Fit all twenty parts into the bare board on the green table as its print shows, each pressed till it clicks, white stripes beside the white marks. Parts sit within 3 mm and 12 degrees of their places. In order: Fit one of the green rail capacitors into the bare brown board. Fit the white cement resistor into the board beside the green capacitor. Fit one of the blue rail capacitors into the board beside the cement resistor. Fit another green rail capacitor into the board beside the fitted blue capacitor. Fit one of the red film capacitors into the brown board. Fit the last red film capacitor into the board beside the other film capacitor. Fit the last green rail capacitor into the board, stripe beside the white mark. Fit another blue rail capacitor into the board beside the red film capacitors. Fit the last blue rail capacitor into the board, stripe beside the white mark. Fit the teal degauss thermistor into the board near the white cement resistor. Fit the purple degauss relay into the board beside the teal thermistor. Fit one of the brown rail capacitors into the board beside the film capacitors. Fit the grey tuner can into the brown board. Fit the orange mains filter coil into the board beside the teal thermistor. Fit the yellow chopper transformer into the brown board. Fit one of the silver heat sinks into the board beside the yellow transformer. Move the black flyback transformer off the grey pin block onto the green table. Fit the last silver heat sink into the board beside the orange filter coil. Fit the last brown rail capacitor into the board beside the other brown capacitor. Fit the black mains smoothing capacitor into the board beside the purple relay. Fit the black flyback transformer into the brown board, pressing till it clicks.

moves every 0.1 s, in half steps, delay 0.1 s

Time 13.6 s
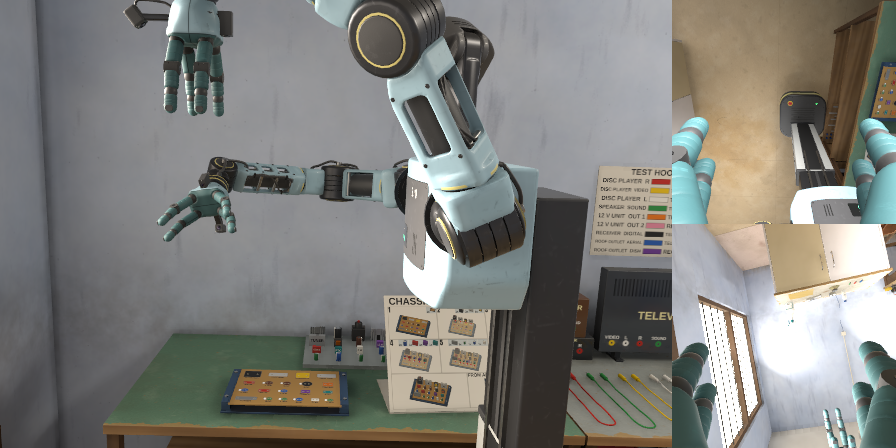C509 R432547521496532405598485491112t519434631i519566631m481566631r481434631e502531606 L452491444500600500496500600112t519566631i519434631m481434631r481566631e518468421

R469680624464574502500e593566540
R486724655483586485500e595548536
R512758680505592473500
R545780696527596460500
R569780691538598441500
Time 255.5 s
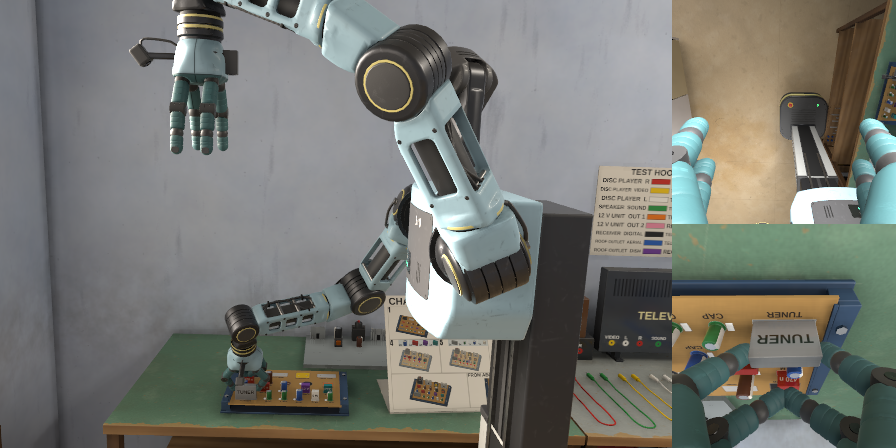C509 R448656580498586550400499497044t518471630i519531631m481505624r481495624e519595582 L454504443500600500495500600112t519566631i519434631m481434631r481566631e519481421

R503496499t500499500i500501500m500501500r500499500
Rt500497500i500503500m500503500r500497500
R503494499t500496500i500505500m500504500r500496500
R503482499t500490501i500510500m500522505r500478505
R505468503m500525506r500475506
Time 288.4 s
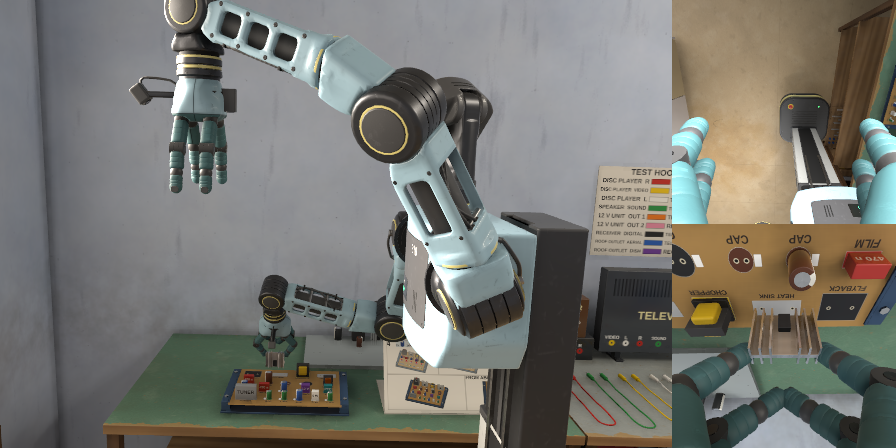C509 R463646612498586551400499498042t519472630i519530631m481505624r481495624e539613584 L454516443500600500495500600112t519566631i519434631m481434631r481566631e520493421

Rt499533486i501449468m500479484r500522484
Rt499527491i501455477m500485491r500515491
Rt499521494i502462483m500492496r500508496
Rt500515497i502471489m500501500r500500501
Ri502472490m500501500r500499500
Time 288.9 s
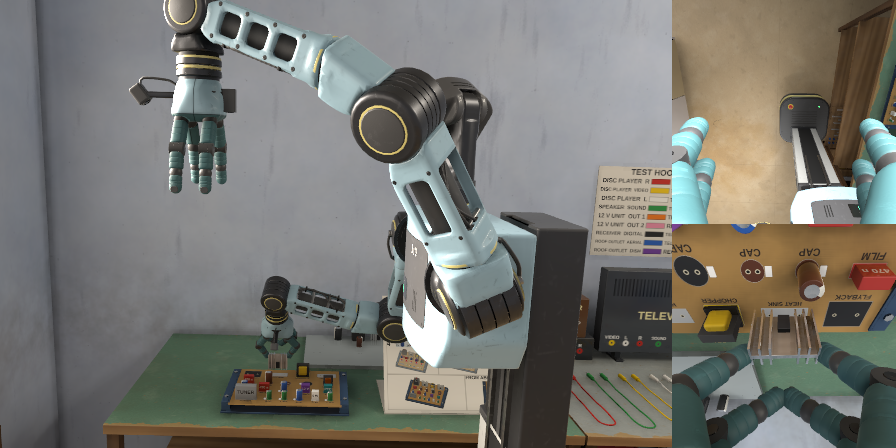C509 R465646610499586551400500498043t518471630i519530631m481505624r481494624e541613584 L454516443500600500495500600112t519566631i519434631m481434631r481566631e520493420

Ri502472490
R501502510i502473490r500501499
R501506522i502473490
R500514531i502473490
R501522533i502473490
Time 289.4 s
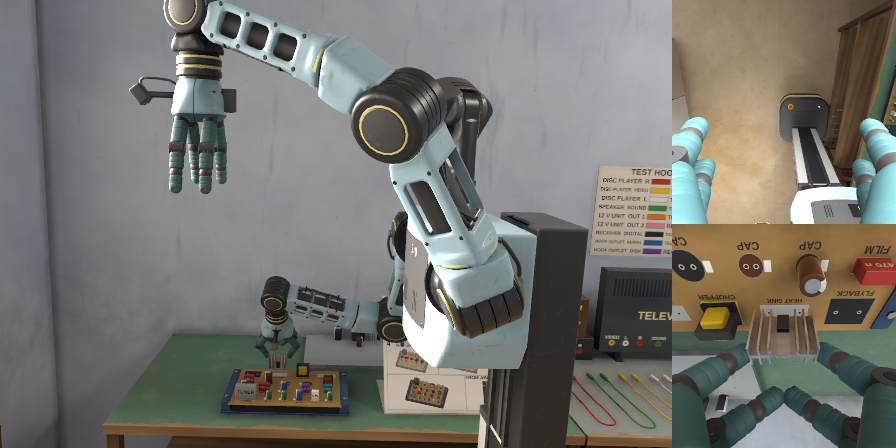C509 R464647612499586551400500498043t518470630i519529630m481507625r481493625e540613584 L454516443500600500495500600112t519566631i519434631m481434631r481566631e520493420

R501526524i502473491
R502526513500500500500t500519495i502470489m500496498r500504498
R502520504i502471490
R503516499t500517496i502473491m500499500r500501500
R503512499i502473491
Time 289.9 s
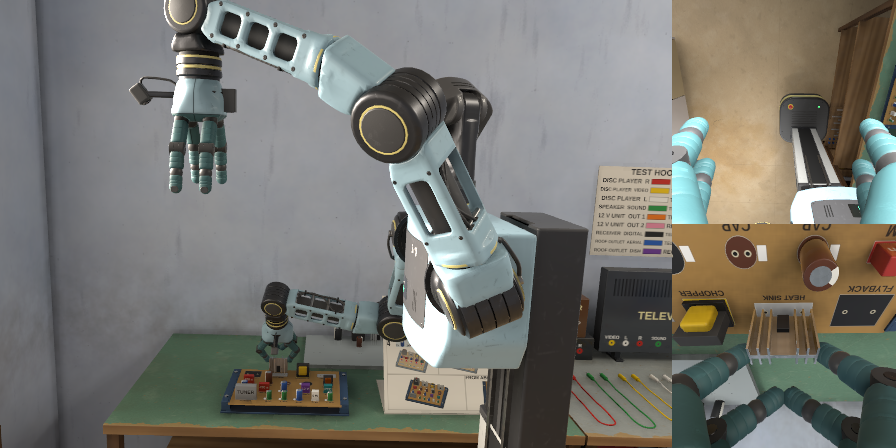C509 R464652616499586551400500498043t518470630i519529630m481506624r481493624e541613585 L454516443500600500495500600112t519566631i519434631m481434631r481566631e520493420

R501512498i502473491
R503512499i502473490
R503512499i502473491
R503516499t500521494i502467487m500493496r500507496
R503520499t501525492i501462483m500488493r500512493
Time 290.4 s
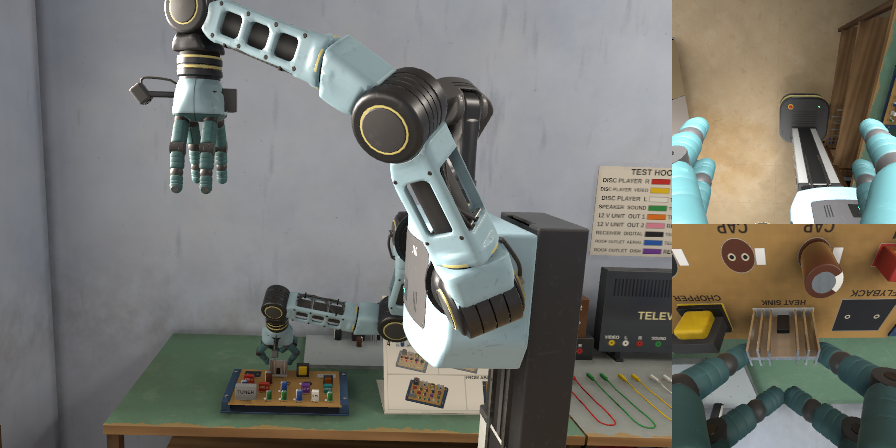C509 R464654617499586551400500498043t518470630i519530630m481507625r481493625e541613584 L454516443500600500495500600112t519566631i519434631m481434631r481566631e520493420

R502522501t501528490i501457478m500484490r500516490
R503526502t501532487i500453475m500481487r500519487
Rt501535485i500450470m500477484r500523484
Rt501536483i500448467m500476481r500525481
Rm500476482r500524482
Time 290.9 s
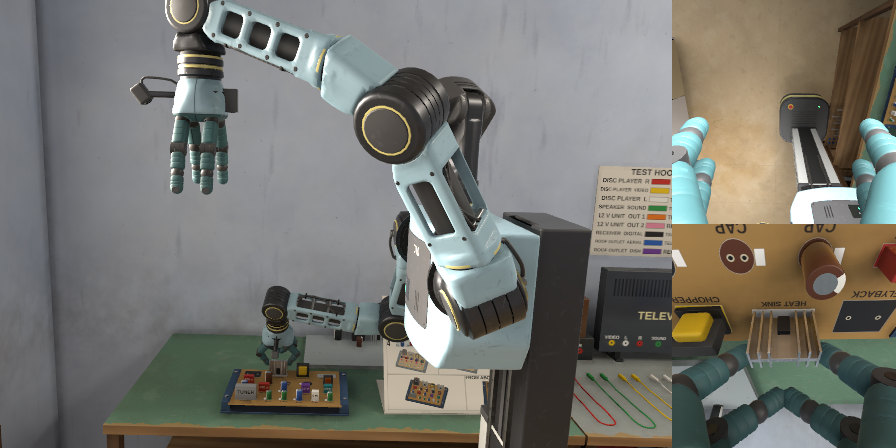C509 R464654617498586551400499498042t518471629i519529630m481505624r481495624e541613584 L454516442500600500495500600112t519566631i519434631m481434631r481566631e519493421

R503522499
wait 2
R502512497
R502502497t500528490i500457479m500481487r500519487
R502500497t500510498i500484496m500493496r500507496
R502500497t500499500i500501500m500501500r500499500
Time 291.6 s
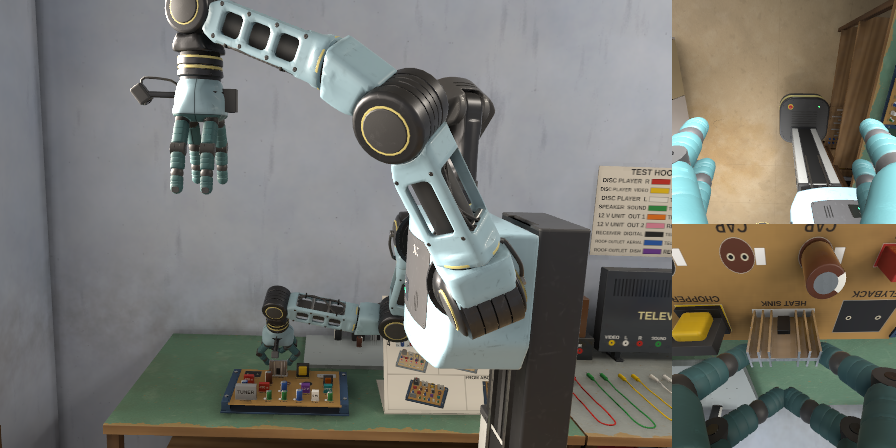C509 R464654617498586551400499498042t518471629i519529630m481505624r481495624e541613584 L454516443500600500495500600112t519566631i519434631m481434631r481566631e519493421

R502498497t500497500i500503500m500503500r500497500
Rt500496500i500505500m500504500r500496500
Rt500492501i500508501m500520505r500480505
Rt500492502m500523506r500477506
Rt500498501i500501500m500521505r500479505
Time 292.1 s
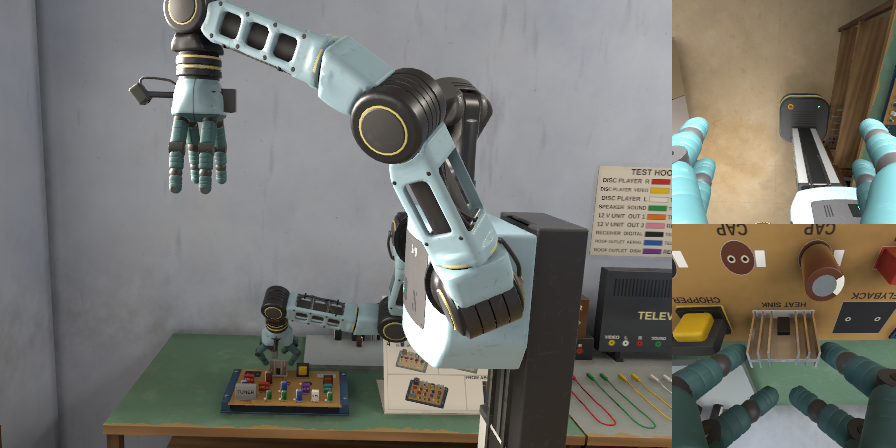C509 R464654616499586551400500498057t518463630i519536631m481516627r481483627e541613584 L454516443500600500495500600112t519566631i519434631m481434631r481566631e520493421

R503498499t500503501i500498500m500513503r500487503
Rm500508501r500493501
Rr500496501
hold
hold
Rm500501501r500499500
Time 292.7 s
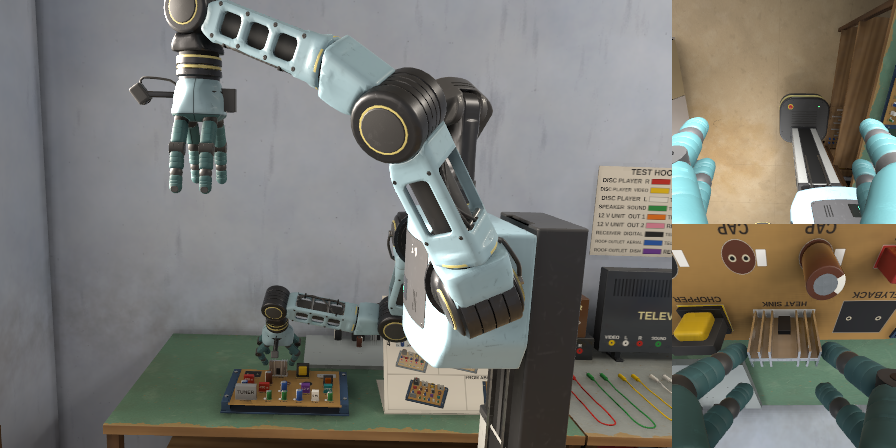C509 R464654617499586551400500498055t518465631i519536631m481535631r481465631e541613584 L454516443500600500495500600112t519566631i519434631m481434631r481566631e520493420

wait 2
R502494501 L504496498
R502480501e496484495 L504482498e497484501
R502462501e496466495 L503464499e496466502
R501446498e498450496 L503446499e496450502
R502440497e497444498 L504440498e496444502
R502444497e498444499 L504444498e497444501
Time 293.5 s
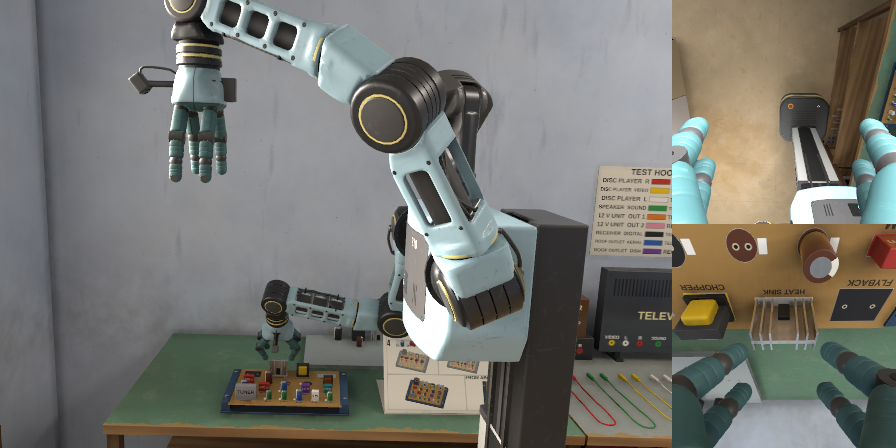C509 R464649617499586551400500498055t518465631i519536631m481535631r481465631e541609584 L454511443500600500495500600112t519566631i519434631m481434631r481566631e520489421

R501456498e498454499 L502458497e498454499
hold
hold
hold
R503498499
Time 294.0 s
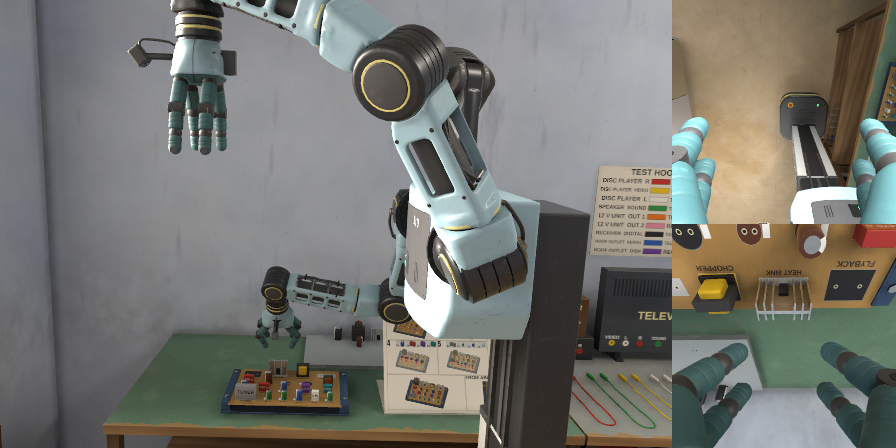C509 R464642617499586551400500498055t518465631i519536631m481535631r481465631e541601584 L454504443500600500495500600112t519566631i519434631m481434631r481566631e520481420

hold
hold
R502494513t500502500i500498500m500498500r500502500
R501492529t500505499i500493499m500493499r500507499
R501492552t500501500i500499500m500499500r500501500
R502494574i500500501
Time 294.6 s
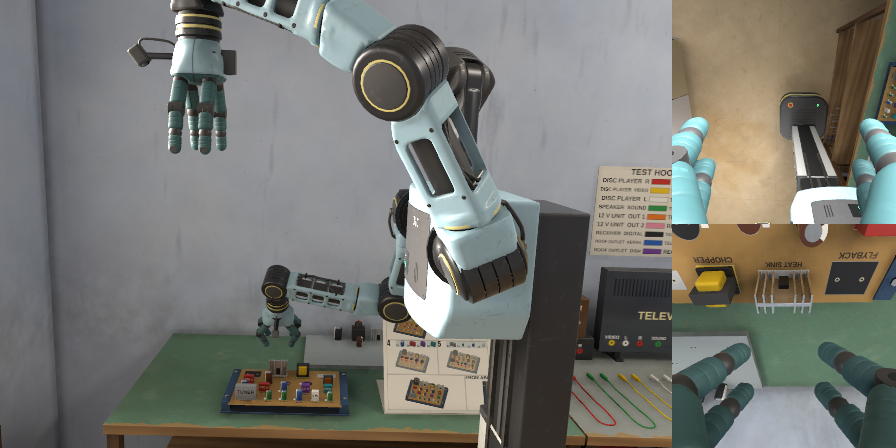C509 R464641619499586551400500498049t518468631i519533631m481532631r481468631e541600584 L454504443500600500495500600112t519566631i519434631m481434631r481566631e520481421

R506494597m500502500
R510496617i500501500r500499500
R519498629
R529500635
R544502635
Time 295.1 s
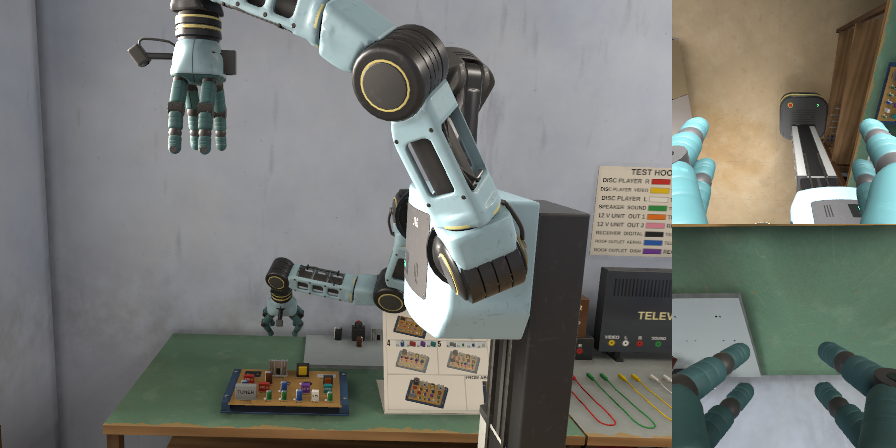C509 R465641641499586551400500498051t518466631i519534631m481534631r481467631e539596591 L454504443500600500495500600112t519566631i519434631m481434631r481566631e520481421

R556504631
R572504624
R584504615
R599504603 L504500498
R610506591
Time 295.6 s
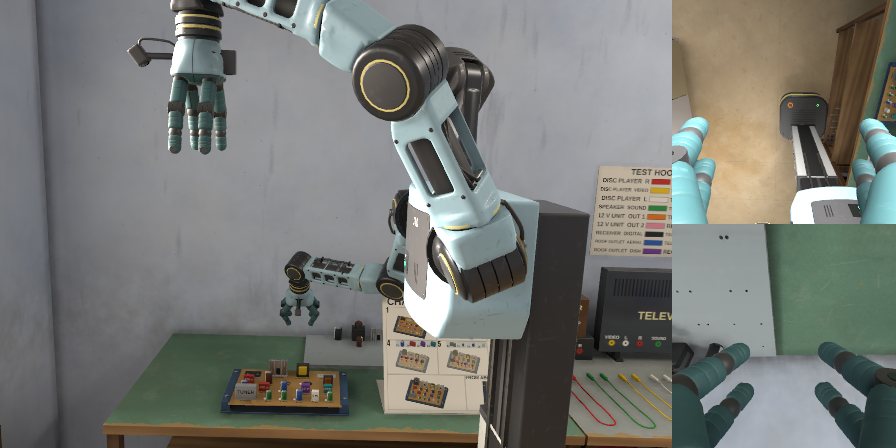C509 R477643667499586550400500498051t518466631i519534631m481534631r481467631e542590599 L454504443500600500495500600112t519566631i519434631m481434631r481566631e520481420

R621506579
R629506565503500499500
R635506552
R636506542503500499500
R627504531
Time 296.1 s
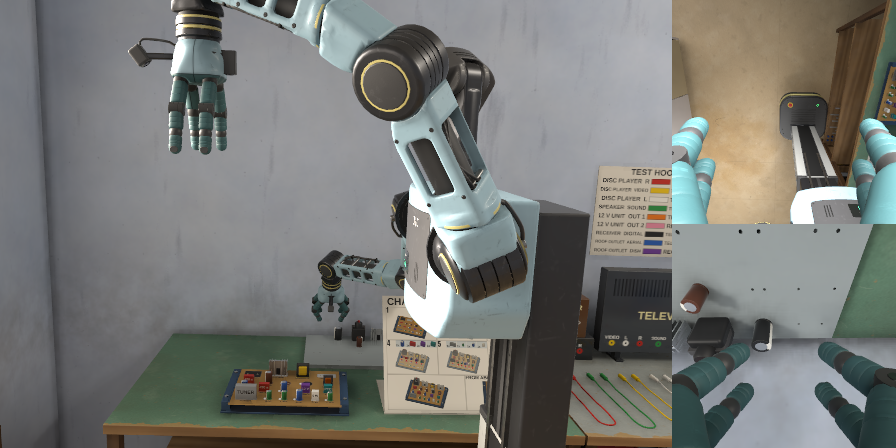C509 R501644682499586551400500498051t518466631i519534631m481534631r481467631e555588601 L454504443500600500495500600112t519566631i519434631m481434631r481566631e520481420

R613502523
R592500514
R573500507
R545500504
hold
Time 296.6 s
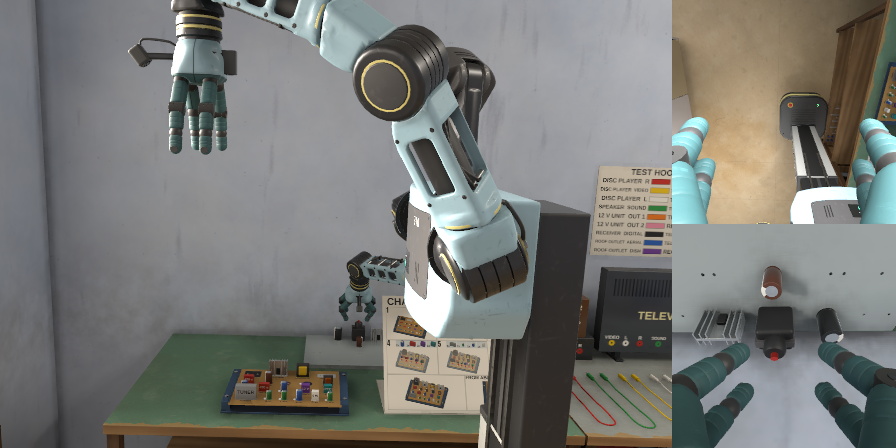C509 R521645687499586551400500497051t518466631i519534631m481534631r481467631e567586598 L454504443500600500495500600112t519566631i519434631m481434631r481566631e519481421

hold
hold
hold
R503500511
R503502525
R502508546
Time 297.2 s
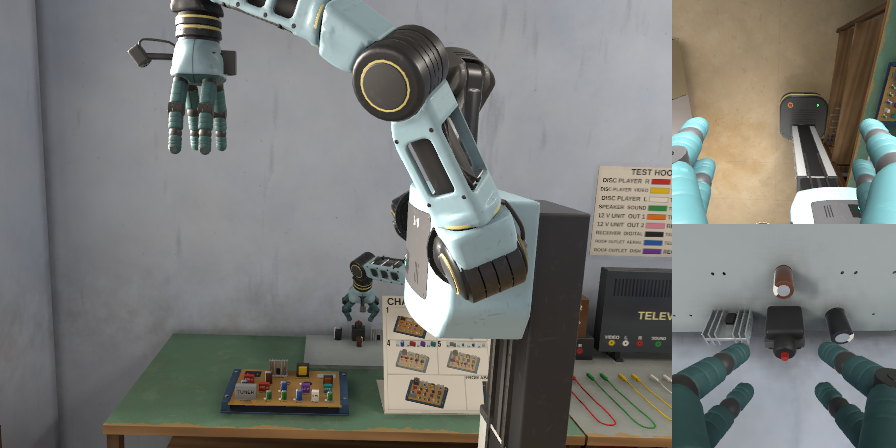C509 R523645687499586551400500498051t518466631i519534631m481534631r481467631e568586598 L454504443500600500495500600112t519566631i519434631m481434631r481566631e519481421

R501516555
R501530548
R502542532
R501544514
R501536506
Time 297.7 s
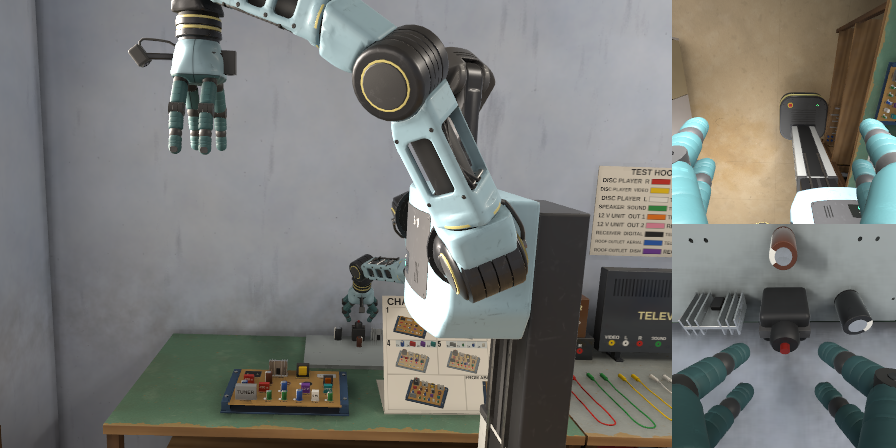C509 R523650697499586551400500498051t518466631i519534631m481534631r481467631e560584603 L454504444500600500495500600112t519566631i519434631m481434631r481566631e520481421

R503522499
hold
R502502497
Rt500505500i500495500m500495500r500505500
hold
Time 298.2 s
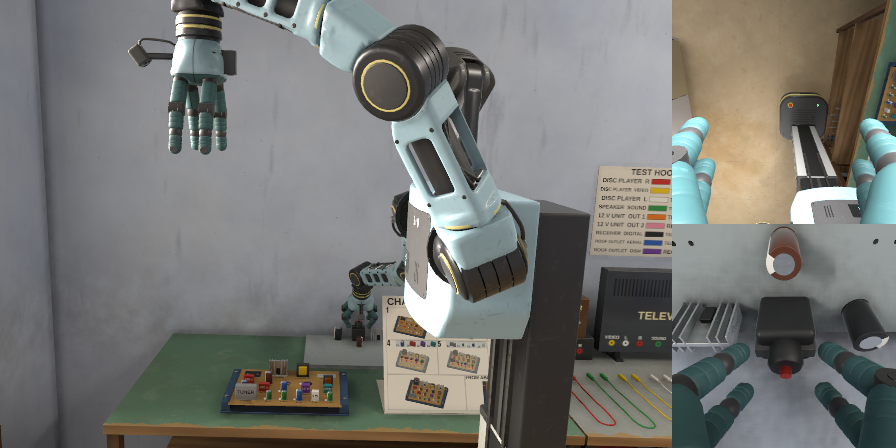C509 R523655697499586551400500498051t518466631i519534631m481534631r481467631e556584604 L454504443500600500495500600112t519566631i519434631m481434631r481566631e520481420

R501498498i500495500
Rt500509498i500487497m500487497r500513497
Rt500519494i500471490m500471490r500529490
Rt500532485i500454475m500456475r500544475
Rt500537481i500448466m500458470r500542470
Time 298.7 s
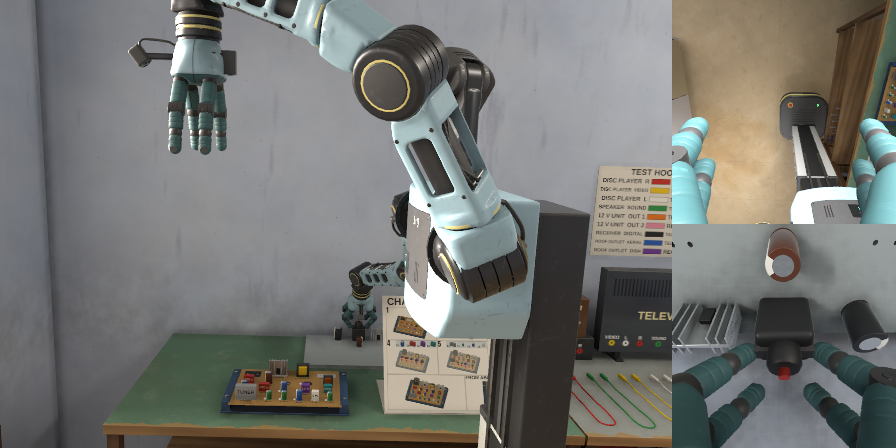C509 R522655697499586551400500498039t518473631i519528630m481519629r481481629e556584604 L454504443500600500495500600112t519566631i519434631m481434631r481566631e520481421

Rm500474481r500526481
Rt501538481i500445462m500472479r500528479
hold
Rm500471478
hold
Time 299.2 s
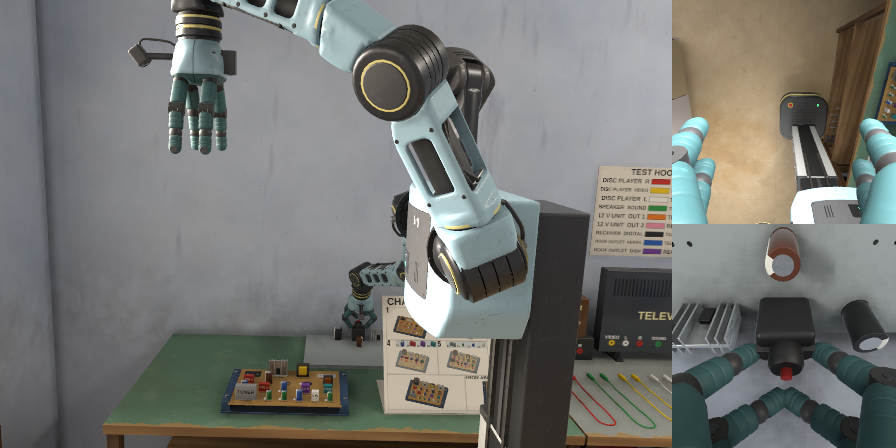C509 R522655697499586551400500498037t518475630i519528630m481505623r481495623e556584604 L454504444500600500495500600112t519566631i519434631m481434631r481566631e520481420

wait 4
R500496496
hold
hold
hold
R501484498
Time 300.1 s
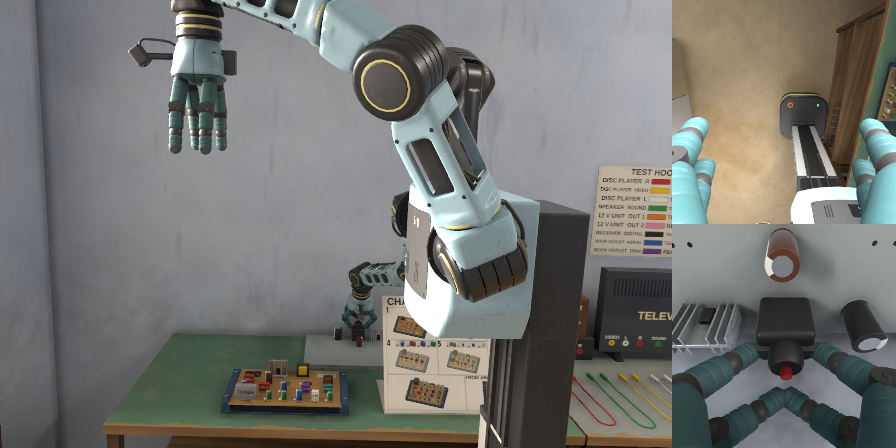C509 R522655697499586552400500498037t519475630i519528630m481505624r481495624e556584604 L454504444500600500495500600112t519566631i519434631m481434631r481566631e520481420

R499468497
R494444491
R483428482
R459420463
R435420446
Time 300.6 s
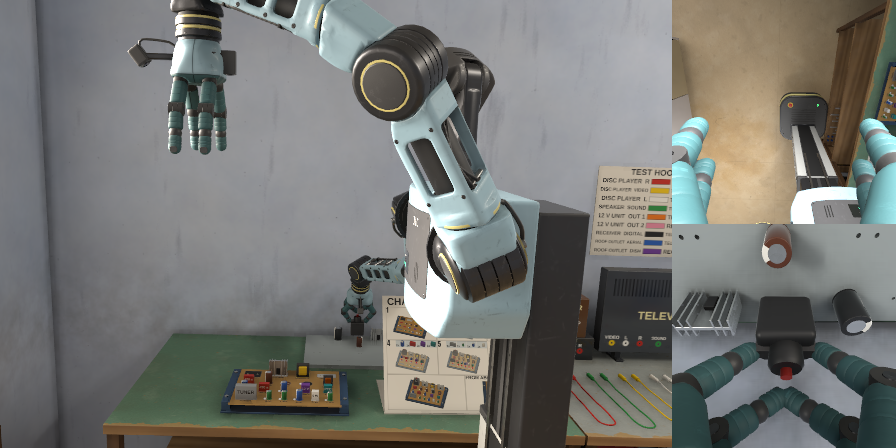C509 R521648696499586552400500498037t519475630i519528630m481505624r481495624e560583604 L454504444500600500495500600112t519566631i519434631m481434631r481566631e520481420

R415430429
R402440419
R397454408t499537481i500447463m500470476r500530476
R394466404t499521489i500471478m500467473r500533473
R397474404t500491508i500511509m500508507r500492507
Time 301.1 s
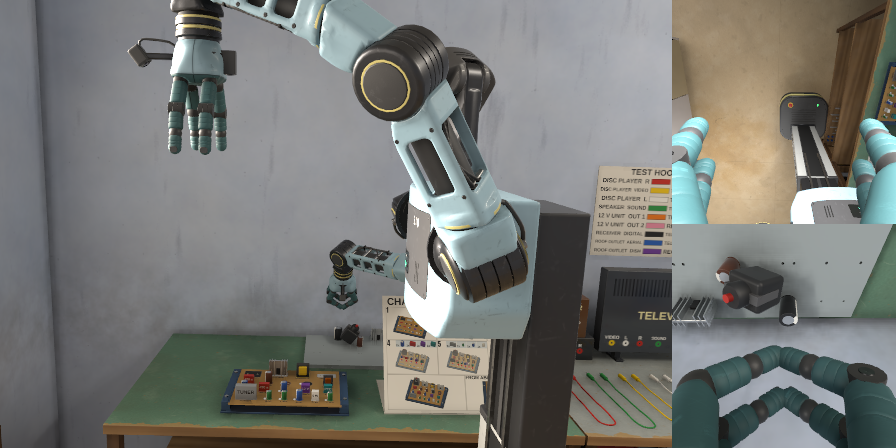C509 R505635683499585552400500498000t519493623i519502622m481504624r481495624e561585602 L454504443500600500495500600112t519566631i519434631m481434631r481566631e519481421

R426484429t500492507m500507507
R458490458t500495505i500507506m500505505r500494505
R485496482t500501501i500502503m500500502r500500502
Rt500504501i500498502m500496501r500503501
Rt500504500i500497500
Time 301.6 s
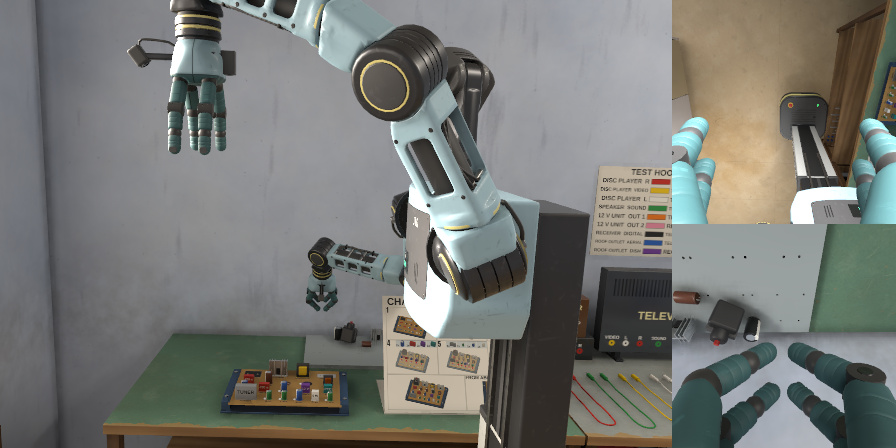C509 R491632670499586552400500498007t519488631i519511630m481510631r481489631e557587601 L454504443500600500495500600112t519566631i519434631m481434631r481566631e520481421

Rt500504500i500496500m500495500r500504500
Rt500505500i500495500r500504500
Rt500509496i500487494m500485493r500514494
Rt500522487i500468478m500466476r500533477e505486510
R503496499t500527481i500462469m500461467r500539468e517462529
